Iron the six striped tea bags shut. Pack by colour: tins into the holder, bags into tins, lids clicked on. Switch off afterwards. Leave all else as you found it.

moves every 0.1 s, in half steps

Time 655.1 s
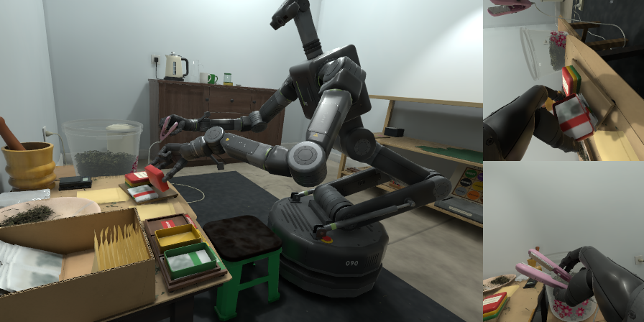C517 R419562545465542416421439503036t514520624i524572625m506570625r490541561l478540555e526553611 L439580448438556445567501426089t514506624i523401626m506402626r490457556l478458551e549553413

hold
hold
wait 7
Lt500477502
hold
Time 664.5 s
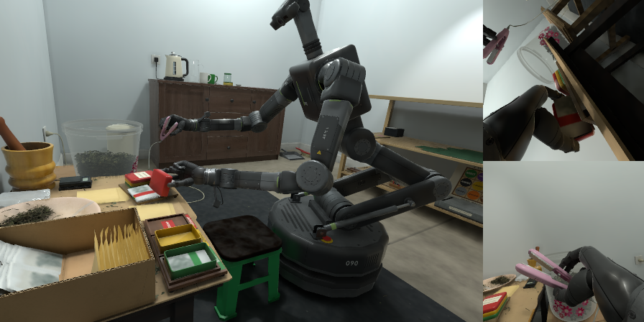C517 R419562545465542416421439503036t514520624i524572625m506570625r490541561l478540555e526553611 L442587453426495433567502426089t514505624i524400626m507402626r490457556l478458551e561569431

hold
hold
hold
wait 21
Rt501505499i499498499
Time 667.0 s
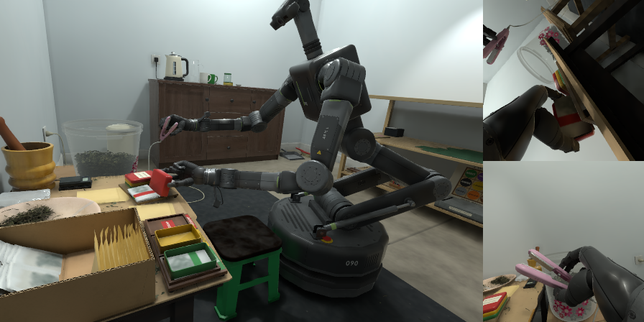C517 R419562545465542416421439503036t514520624i524572625m506570625r490541561l478540555e526553611 L442587453426495433567502426089t514505624i524400626m507402626r490457556l478458551e561569431

hold
hold
hold
hold
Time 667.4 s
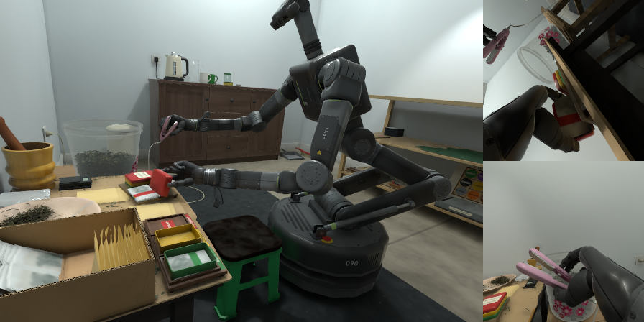C517 R419562545465542416421439503036t514520624i523571625m506570625r490541561l478540555e526553611 L442587453426495433567502426089t514505624i524400626m507402626r490457556l478458551e561569431

hold
hold
hold
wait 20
L499500497506500494500
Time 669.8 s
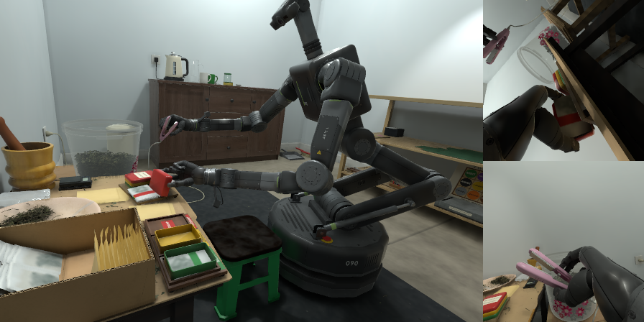C517 R419562545465542416421439503036t514520624i523571625m506570625r490541561l478540555e526553611 L442587453426495433567502426089t514505624i524400626m507402626r490457556l478458551e561569431

L497498496509500489500
L496498495512500486500
L497498494512500486500
L497498494511500488500
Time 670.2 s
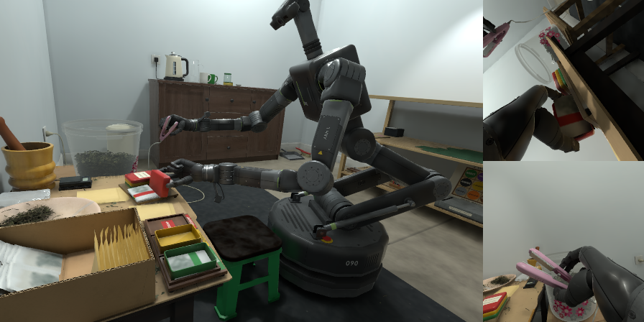C517 R419562545465542416421439503036t514520624i523571625m506570625r490541561l478540555e526553611 L441587452426507433567502426089t514505624i524400626m507402626r490457556l478458551e562569431

L497498494511500488500
L497498494512500486500
L498498495511502488500i499508501
L499500497507502492500t501483502i500505501m500504500r500501502l501501502e495494493
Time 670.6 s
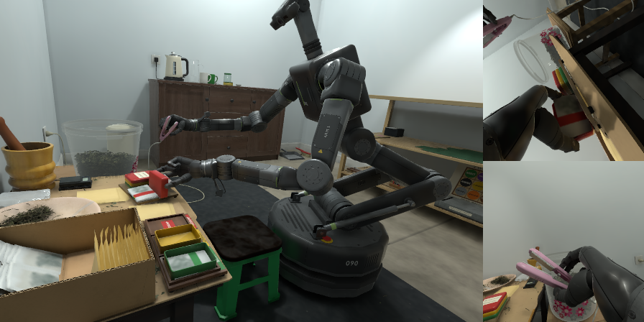C517 R419562545465542416421439503036t514520624i523571625m506570625r490541561l478540555e526553611 L441587450427519435567502426089t514505624i524400626m507401626r490457556l478458551e561567427

L499500497502500496500t501497501i500499500m500497500r500502506
Lt501507500i500495499m500493500r500501506l501503507
Lt501508499i500494499m500493500r500502508l500502504
Lt500507498i500495498
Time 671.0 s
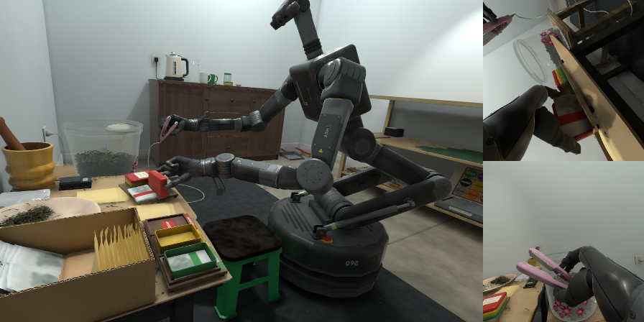C517 R419562545465542416421439503036t514520624i523571625m506570625r490541561l478540555e526553611 L441587450427521435567501426096t515510624i524396625m507395626r490459562l479461556e560567428

L502500501t500503499i500497499l500500502
Li500499500
Lt500499500
Ll500500502
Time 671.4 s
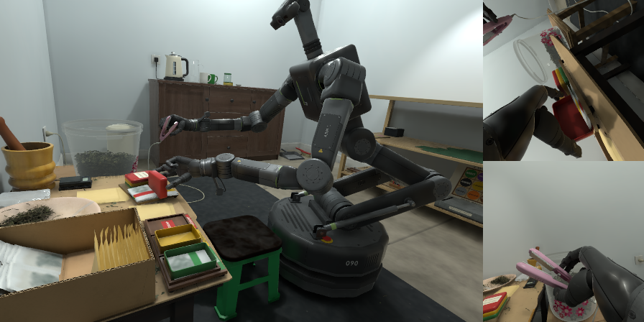C517 R419562545465542416421439503036t514520624i523571625m506570625r490541561l478540555e526553611 L441587450427521435567501426096t515512623i524394624m507394626r490460566l478461558e560567428

hold
hold
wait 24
Rt499504500i501499500m500498499
hold
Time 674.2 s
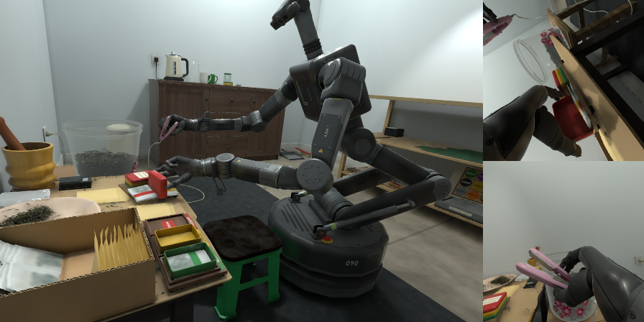C517 R419562545465542416421439503036t514520624i523571625m506570625r490541561l478540555e526553611 L441587450427521435567502426096t515512623i524394624m507394626r490460566l478461560e560567428

hold
hold
Rt501506499
hold
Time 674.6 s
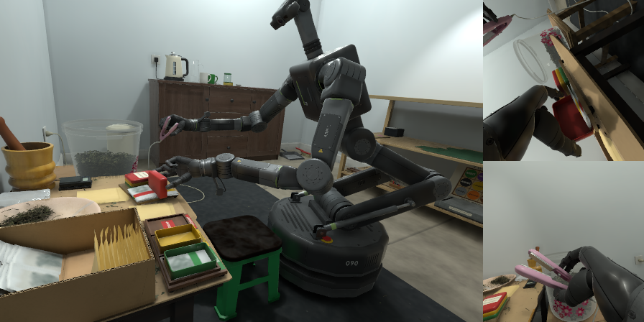C517 R419562545465542416421439503037t513519625i524572625m506570625r490541561l478540555e526553611 L441587450427521435567502426096t515512623i524394624m507394626r490460566l478461560e560567428

hold
hold
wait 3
Lt500489502i500506502m500505500
Li500511502m500511500
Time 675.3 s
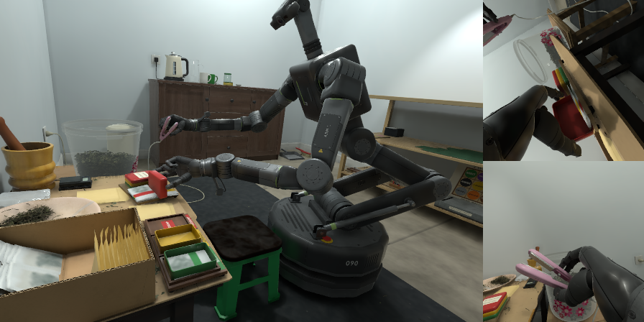C517 R419562545465542416421439503036t513520624i524572625m506570625r490541561l478540555e526553611 L441587450427521435567502426096t515510623i524395625m507395626r490460566l478461560e560567428

Lt500492502i500501501m500501500
Lt500488502i500502501m500502501r500500498l501500498
Rt502504500i499498500 Lt500478502i499505502m500505501r500500497
Lt501477501i499512503m499511500l501500497
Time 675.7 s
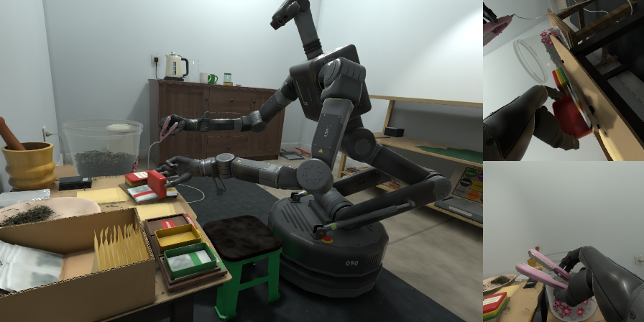C517 R419562545465542416421439503036t514520624i524572625m506570625r490541561l478540555e526553611 L441587450427521435567502426089t515501625i524396625m507397626r490460564l479461558e560567428

Li499513503m499513500r500500497
Lr500500497l501500498
Lm500511501l501500498
Lr500500497l500500498
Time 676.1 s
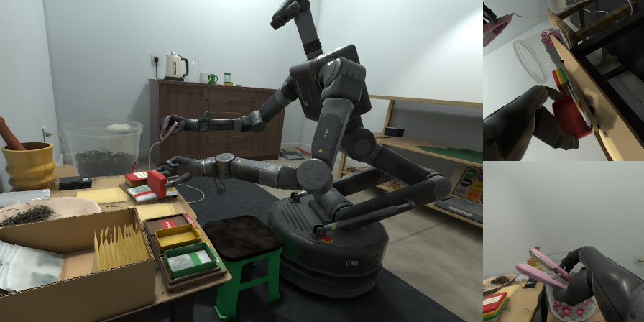C517 R419562545465542416421439503037t515519625i523572625m506570625r490541561l478540555e526553611 L441587450427521435567502426088t515501625i524398626m506398626r490460561l479461556e560567428

Rt500505499 L502502501498500504500
L504502502492500510500r500499497l500500498
L505502503489500512500
L507502504488500514500
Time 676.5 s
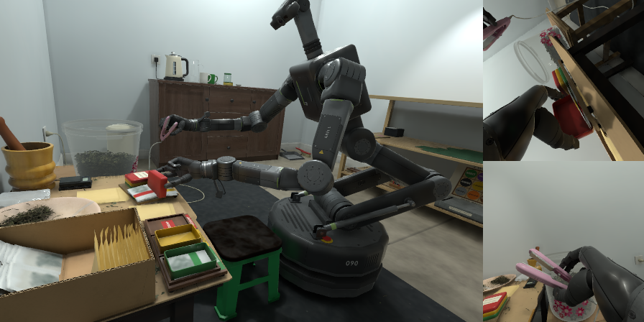C517 R419562545465542416421439503036t514519624i523572625m506570625r490541561l478540555e526553611 L441587450426516434567502426088t515501625i524398626m506398626r490460558l479461553e562568430

L507502504488500514500t500479501r500499499l500499498
L507502504488500514500
L505504503488500514500
L504504505488500514500r499499499l500499499
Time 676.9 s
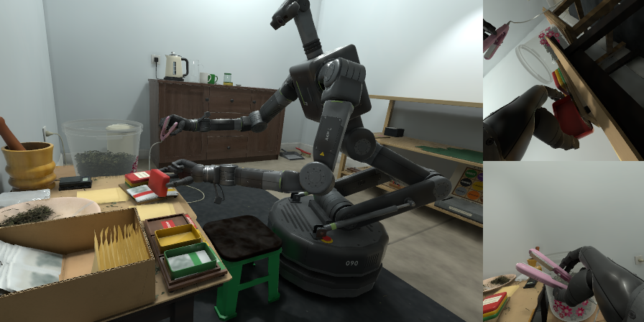C517 R419562545465542416421439503036t514520624i523572625m506570625r490541561l478540555e526553611 L442587451425503433567501425088t515502625i524398626m506399626r491459557l478460551e564570433

L503502504491500513500
L502500501491500511500
Rt499505500 L501500498490500510500
L499500497490500510500
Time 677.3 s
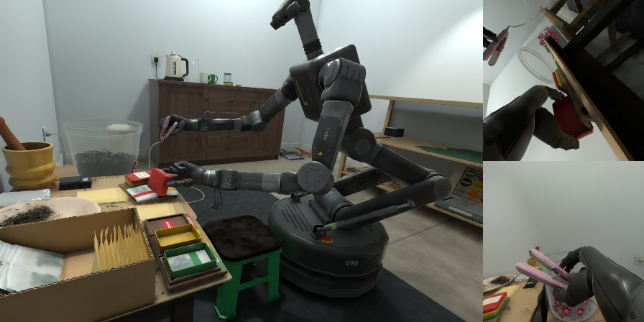C517 R419562545465542416421439503036t514519624i523572625m506570625r490541561l478540555e526552611 L442587452426490434566501425088t515502625i524398626m506399626r490458556l478459551e563569433

L496498495492500510500e490500501
L491496491
L488496489
L487494486
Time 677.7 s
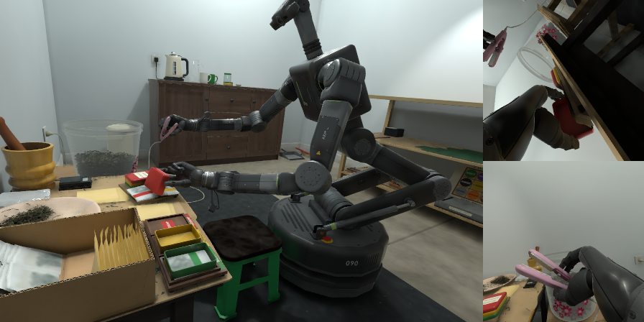C517 R419562545465542416421439503036t513519625i523571625m506570625r490541561l478540555e526553611 L441586451426484434566502425088t515502625i524398626m506399626r490458556l478459551e561569433

L489494487501500498500
L488492489505500496500
L487492491506500494500
L488492489506500494500
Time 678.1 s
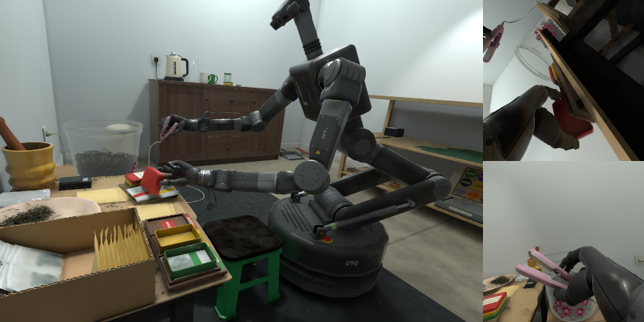C517 R419562545465542416421439503036t513519625i523571625m506570625r490541561l478540555e526553611 L438584448426488434567501425088t515502625i524398626m506399626r490458556l478459551e560568432

L489490487507500492500
L489488487509500489500
L488484489512500486500
L488480489516500484500
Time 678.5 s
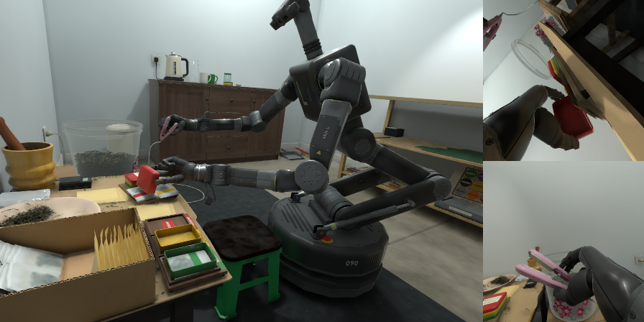C517 R419562545465542416421439503036t513519625i523571625m506570625r490541561l478540555e526553611 L435582445426498433567501426088t515502625i524398626m506399626r490458556l478459551e560569432

L488476489517500482500
L488476489518500480500
L489482491516500484500
L492486493512500486500
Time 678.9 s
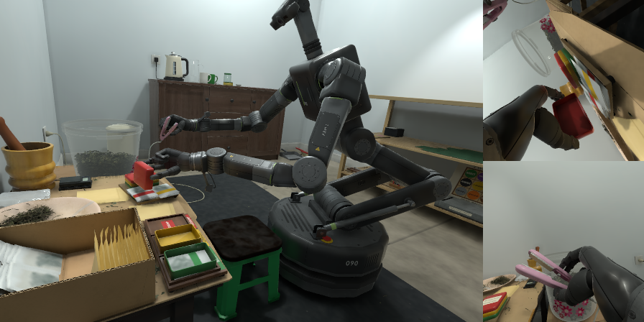C517 R419561545465542416421439503036t513519625i523571625m506570625r490541561l478540555e526553611 L432577443426516434567502426088t515502625i524398626m506399626r490458556l478459551e555564426

L497494496
Rt501505499 L499498497504500497500
hold
hold
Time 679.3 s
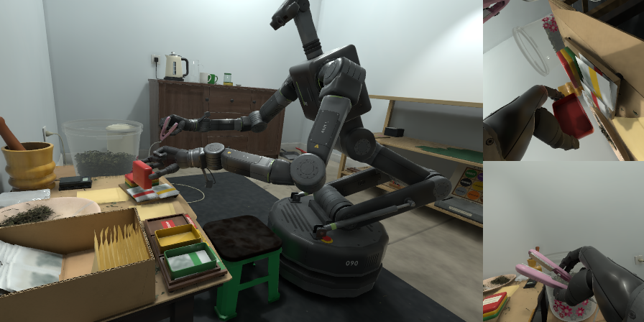C517 R419562545465542416421439503036t513520625i523571625m506570625r490541561l478540555e526553611 L432577442427521435567502426088t515502625i524398626m506399626r490458556l478459551e554563423

L502500501
hold
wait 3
Lt499480501i499512503m501510500r500499499l500499500
hold
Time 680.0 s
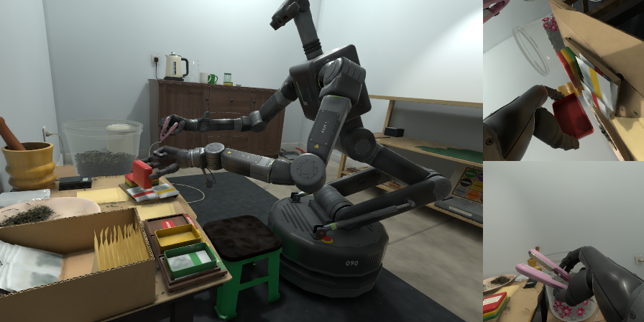C517 R419562545465542416421439503036t514520625i523571625m506570625r490541561l478540555e526553611 L432577442427521435567502426088t514502625i524398626m507399626r490458556l478458551e554563424

hold
hold
hold
Lt502479501i499511502
hold
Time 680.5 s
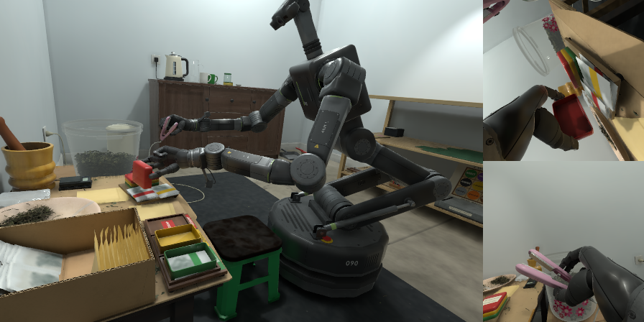C517 R419562545465542416421439503036t514520625i523571625m506570625r490541561l478540555e526553611 L432577442427521435567502426088t514502625i524399626m507399626r490457556l478458551e554563424

hold
hold
hold
Lt503477501i499508502m499508500
hold
